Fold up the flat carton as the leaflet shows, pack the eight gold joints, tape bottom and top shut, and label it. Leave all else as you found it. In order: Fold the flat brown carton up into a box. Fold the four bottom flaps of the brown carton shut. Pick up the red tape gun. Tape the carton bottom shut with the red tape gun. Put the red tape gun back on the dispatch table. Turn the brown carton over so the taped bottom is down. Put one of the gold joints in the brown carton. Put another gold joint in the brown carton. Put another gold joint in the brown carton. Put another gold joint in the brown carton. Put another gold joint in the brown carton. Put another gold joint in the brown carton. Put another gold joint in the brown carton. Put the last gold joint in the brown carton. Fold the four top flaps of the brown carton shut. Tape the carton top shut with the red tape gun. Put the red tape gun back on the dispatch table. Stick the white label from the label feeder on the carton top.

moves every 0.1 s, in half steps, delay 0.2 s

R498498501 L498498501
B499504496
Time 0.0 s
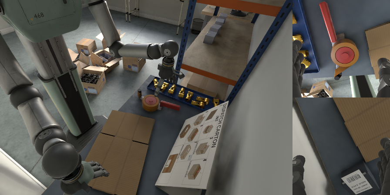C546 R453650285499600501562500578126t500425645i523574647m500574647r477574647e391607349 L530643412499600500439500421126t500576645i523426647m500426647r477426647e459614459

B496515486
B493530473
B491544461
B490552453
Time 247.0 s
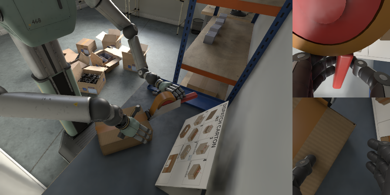C546 R496659346538589525582480446090t500446645i523553647m500553646r477553647e398575316 L552650396565497424507600502016t500519645i523487646m500486645r477484645e475603499

L488528493
L484530491
L483530492i500517493
L489518495503502498500
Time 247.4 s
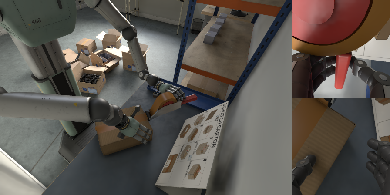C546 R496659346538589525581480445090t500446645i523553647m500553646r477553647e398575316 L553655396565497424506600501016t500518645i523485646m500485646r477485645e473606495

L504494499507502488500
R497506499495502496500 L508454502513502472500i500520492
R497488499493502500500t500502501 L501412502518500455500e531464525
R497468499489502502500t500501501 L484372494520500443500i500513495r500517493e541448540
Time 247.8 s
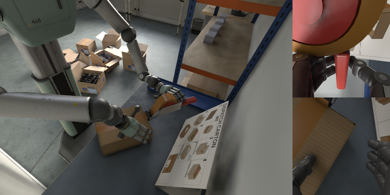C546 R496659346538589525581480445089t500446645i523553647m500553646r477553647e398575316 L555655396564496423510599504016t500518645i523486646m500485646r477484646e474605495

R499454503491502504500t500499500 L458350487523500437500e540440550
R497452502492502506500t500498499 L431334479524500431500e538436549
R495452503493502504500 L408332470526500427500e534438540
R496462501495502503500 L418368470521500441500e524454525
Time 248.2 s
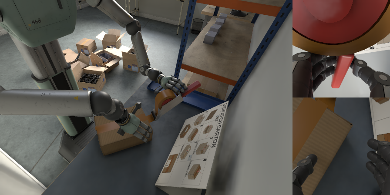C546 R496653346536592519581480445089t500447646i523553647m500553646r477553647e400571315 L549627394559483421552583521016t500519645i523487646m500486645r477484645e483592506

L458440484508502473500
R499496498
hold
hold
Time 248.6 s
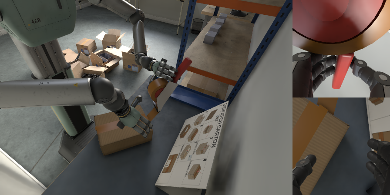C546 R496647346534593516581480445090t500446645i523553647m500553646r477553647e401568315 L536606389552474418576558530016t500519645i523487646m500486645r477484645e486585510

L496496501
hold
R494498499 Lt500469483i500513495r500516494
R494498499
